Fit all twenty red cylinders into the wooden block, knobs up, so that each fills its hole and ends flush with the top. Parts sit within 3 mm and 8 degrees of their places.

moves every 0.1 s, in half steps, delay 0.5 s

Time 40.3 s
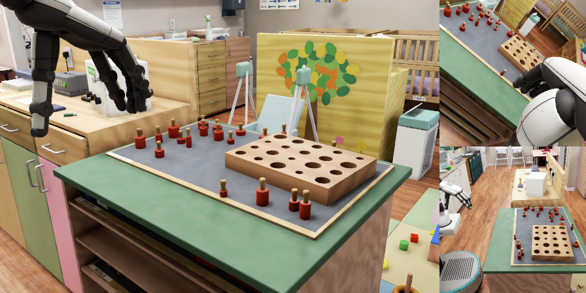C521 R450540398500600500559500581136t521485675i530648677m506649678r482650673l460647646e333481390

hold
B502498499
B508491498
B517482496
B525474494
B531467493
B536462492
B540457490
B543454489
B545451489
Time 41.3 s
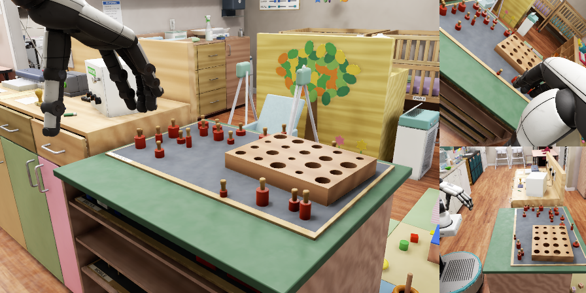C521 R456540398500600500560500580136t521484675i530648677m506649678r482650673l460647646e338481390

B544452489
B542454490
B539459491
B535464492
B528471493
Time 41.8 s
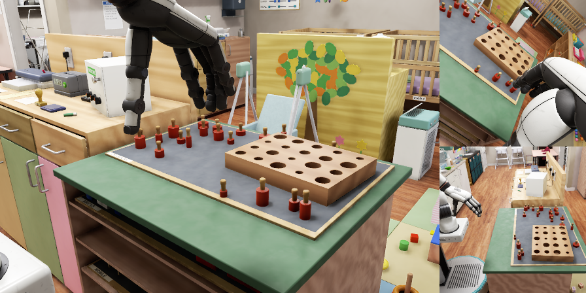C521 R488540398500600500563500578136t521484675i530648677m506649678r482650673l460647646e368481394

B520478495
B513486496
R496498500 B506494498
hold
hold
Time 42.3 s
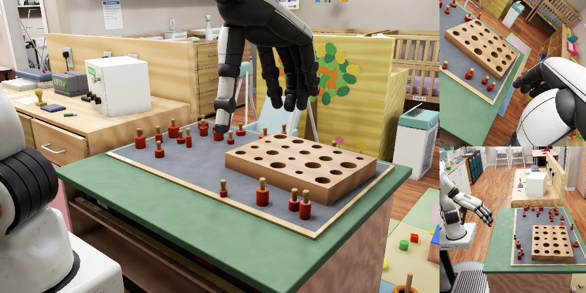C521 R520540396499600500565501576136t521484675i530648677m506649678r482650673l460647646e401481397

hold
hold
hold
Ri499500500m500491500r500498500
Ri496500500m500463493r500472500l501489505
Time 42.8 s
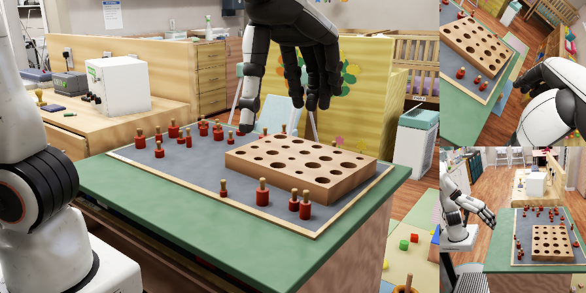C521 R527540396499600500566500575136t521484675i530648677m506649678r482650673l460647646e411481397

Ri493500499m501428466r501427480l505450508
Ri493500499m503427436r503413438l510415480
Rm503456444r503443427l509424439
Rm502486468r503481450l507463438
Rm500497490r501499484l501496460
Rm500499492r500500497l500501490
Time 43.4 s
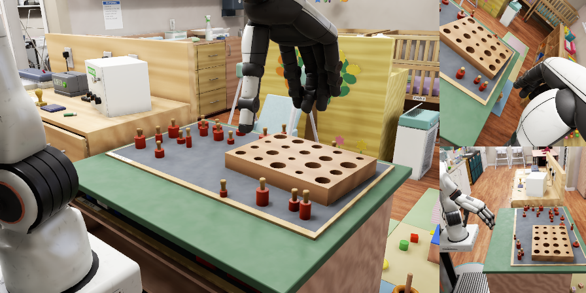C521 R527540396499600500566500575130t521485675i527648677m506623674r482631673l461640650e411481397

Rr500501494l500501494
Rr500500497l500500497
R504494509498502499500t500505501i500487502r500500496
R511486521498506496500t500511501i500482502
R520482543494512494500t500512501i500483501
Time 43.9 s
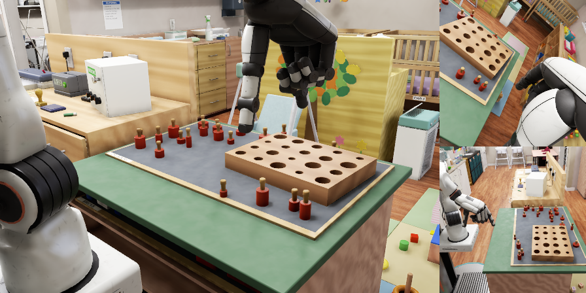C521 R527540396500600500566500575100t521484675i522648676m508562610r486556600l470555588e411481397

R533484568490520489500t500513500i500487500
R537490573490520486500t500512500i500487500
R528494558491516487500t500513500i500487500
R523496545495514490500t500513500i500487496
R521498542495512490500t500512500i500488488
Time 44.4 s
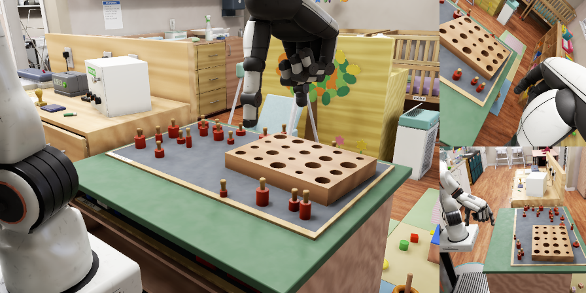C521 R529538399501600499569500573084t522492676i522633678m508562605r486557594l470555585e410482397

R519500541495512490500t500510499i501488480
R519504541495512492500t500509494i502489483
R520506539495510492500t500510487i502490491
R520510539495510492500t501509485i501497498
R519512538495510492500t500505490i501495500
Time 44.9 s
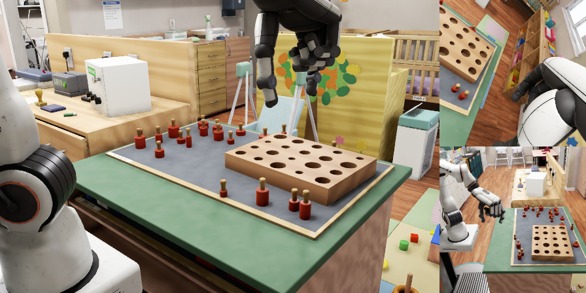C521 R538536414508599489579500561053t522512677i522612675m508562605r486557594l470555585e406482393

R519516538495510492500t501507490
R516520534495510492500t501511494i500497500
R514526530495508492500t500506498i500495498m500500499r500501498l500500499
R513530527497508493500t500498499i500499500m500500501r500501500l501500500
R513534527497508493500t501498499m500500501l500500501
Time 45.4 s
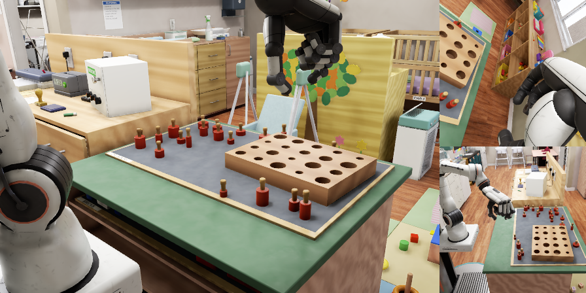C521 R543538424512598483585498552030t523528662i524597656m508562605r486557594l470555585e409482390

R513534525496506495500r500500501l500500501
R509536520498504496500t501503499
R508540514498504496500t500505500
R506542513498504496500t500504500
R508542514499504497500
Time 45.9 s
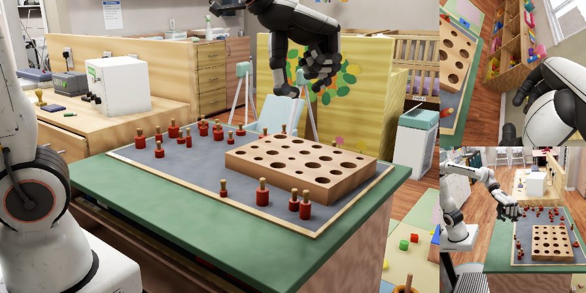C521 R548545433516596477590495544021t523535656i524593656m509561605r486557594l470555584e414481389

R507544511499504497500
R505542510
R504542509499502497500
R503542507498502496500
R503544507498502499500
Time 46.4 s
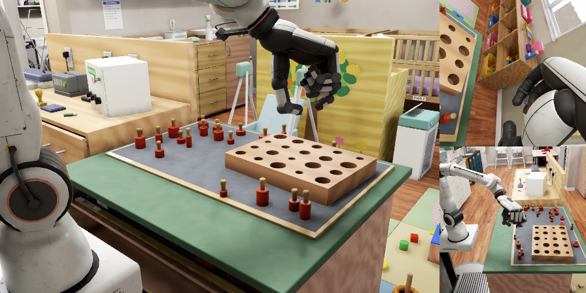C521 R551556438518595474591494540017t524539655i525593657m509561606r486557594l469555585e419481391

R503542507498502499500
R502544504
R501544503
R501544503501502498500
R501554503
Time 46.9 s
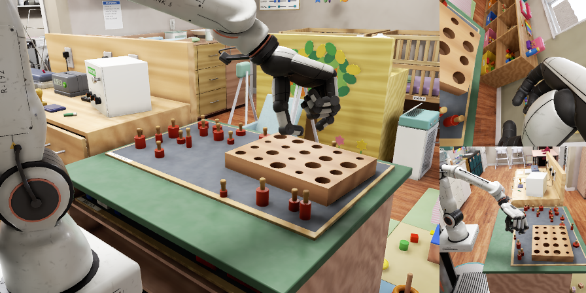C521 R552568441519594472592493538017t524539655i525593657m509561606r486557594l469555585e423480393

R502574504
R502578501498500499500
R500562500
R500534500
R500510500
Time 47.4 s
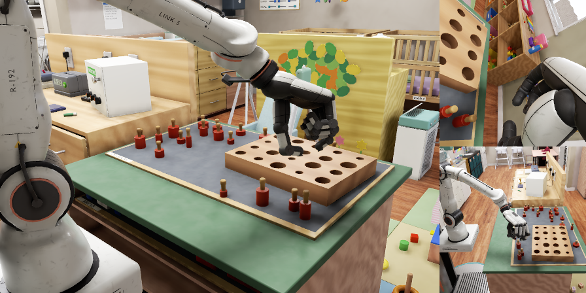C521 R553580442519594471593492536017t524539655i525593657m509561606r486557594l469555585e428481396

hold
R498498499
hold
hold
hold
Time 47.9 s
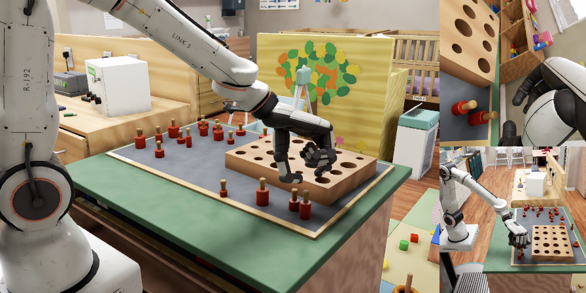C521 R554596443519594470593492536017t524539655i525593657m509561606r486557594l469555585e436482400

R499498497
hold
R498498499
hold
R498498499
R498502499
R498516503
R497532508
R497536508
R498532503
R500526500
R500518500
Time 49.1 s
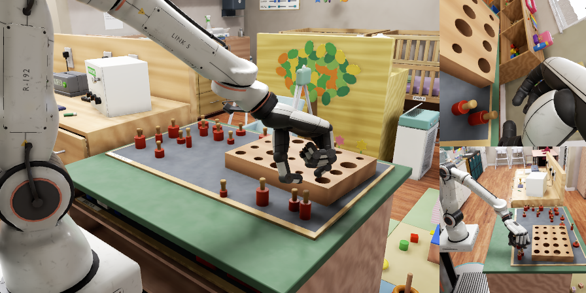C521 R553596443519594471593492536017t524539655i525593657m509561606r486557594l469555585e436481400

R498512499
R498506499
hold
hold
hold
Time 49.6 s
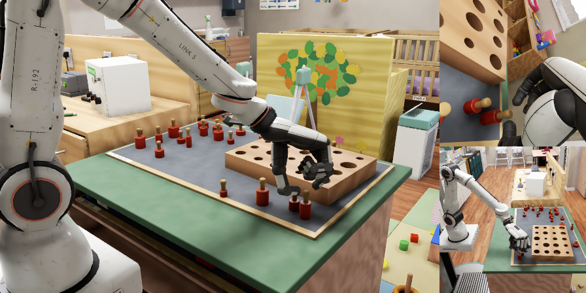C521 R553604444519594470593492536017t524539655i525593657m509561606r486557594l469555585e441483404

Rt500504500i500495500
hold
Ri500495500
Rt500503500i501495500
Ri501494500
Rt500503500i501494500
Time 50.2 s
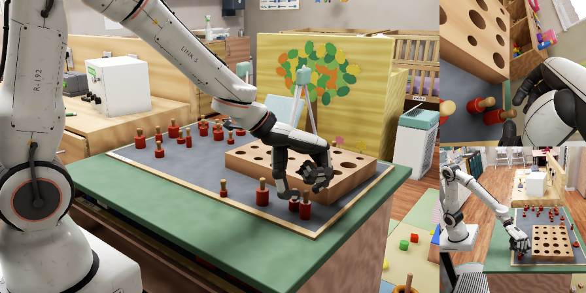C521 R553606444519594471593492536017t524539655i525593657m509561606r486557594l469555585e442483404

Rt500503500i500494500
Rt500504500i500494500
Rt500504499i500494499
Rt500500499i500498499
Rt501502498i501496497m500501499r500500498l501500499
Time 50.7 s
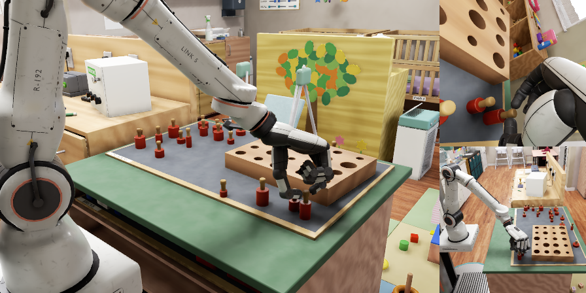C521 R553606444519594471593492536007t524545655i526585657m509561605r486557594l469555585e442483404

Rt501505497i501494496m500500496r500500496l501501496
Rt501507497i501493496m500500495r500500496
Rm500500495r500500496l501501496
R498496499t500508498i501493497m500500495r500500496l501501496
R498488499m500500496r500500496
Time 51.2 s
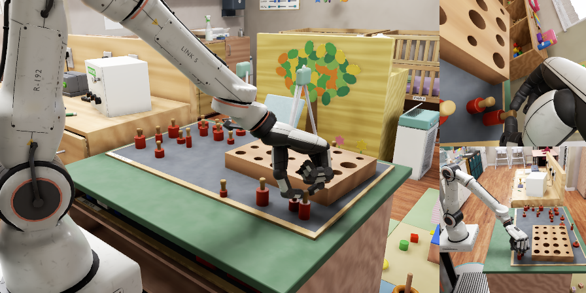C521 R553606444519594471593492536003t524547655i526581657m509561605r486557594l470555585e442483404

R498480499m500500496r500501496l500501497
R500470500t501507497m500500496r500501496l500501497
R500474500m500500496r500501496l500501497
R498486499m500500496r499501496l500501497
R498496499
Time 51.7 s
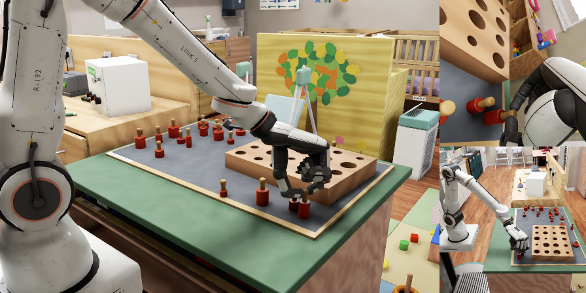C521 R553606444519594471593492536001t524548654i526579656m509562598r486557588l470557579e441483404

Rm500501497r499501497l500501498
hold
R500488500m500502498r500502498
R499468502
R495446511
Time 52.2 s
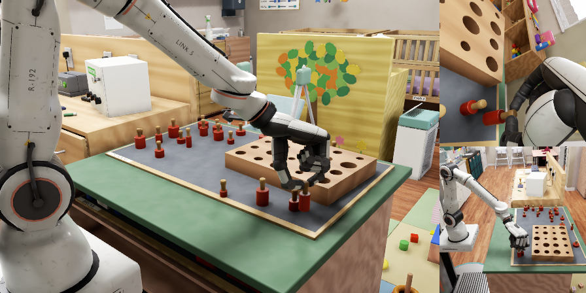C521 R553601444519594471593492536001t524549654i526580657m509562592r486558582l469559574e439482402

R488428526500496500500
R481436552500490500500
R471466581500486500500
R466492599500484500500
R466498604500484500500
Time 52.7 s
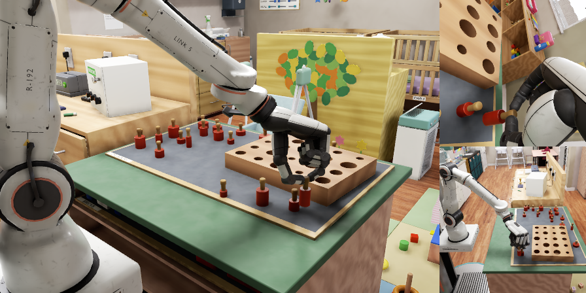C521 R553596444519594471593492536002t524549654i526580657m509564589r486560579l469559572e437482401

R466500604500484500500
R465500601500482500500
R465500601502482501500
R465500601502482501500
R465504601502482501500
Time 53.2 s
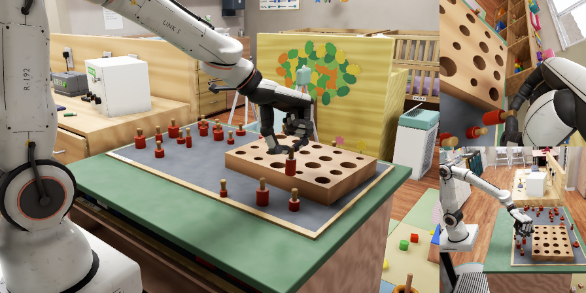C521 R547586464523593473588491546002t524549654i526580657m509564589r486560579l469559572e433481401

R466508595503484499500
R473512577503486499500
R481516552502490501500
R492512528
R496506510503498499500
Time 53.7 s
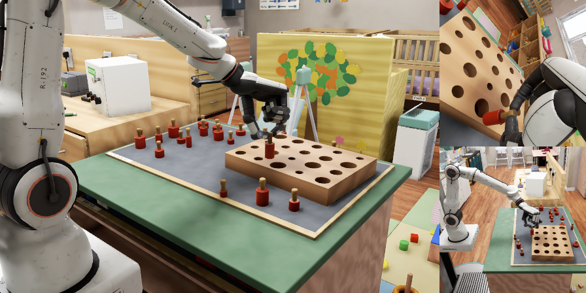C521 R537586493528593475580492560002t524549654i526580657m509564589r486560579l469559572e437483410

hold
R500498496
R502498497502500501500
hold
R499498497
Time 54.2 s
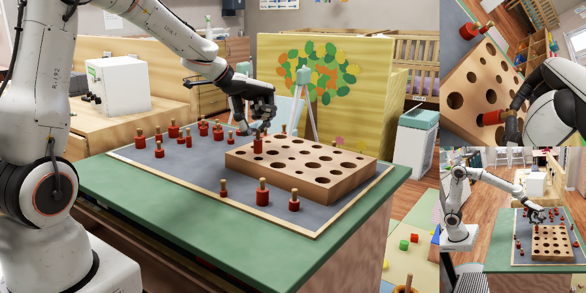C521 R532590509530593478574492566002t524549654i526580657m509564589r486560579l469559572e440486419

R499500497
R500506496
R502510494
R502512494
R500510496
R499510497
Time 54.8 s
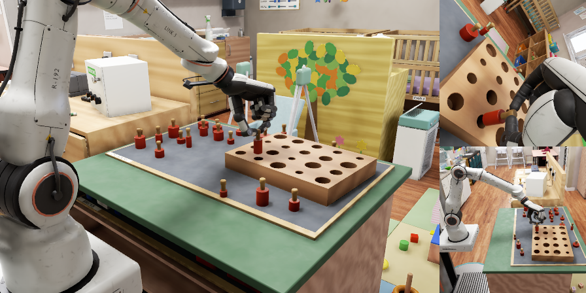C521 R532590509530593479574492567002t524549654i526580657m509564589r486560579l469559572e440486418

R499508497
R499508497
R499512497
R499518497
R499522497
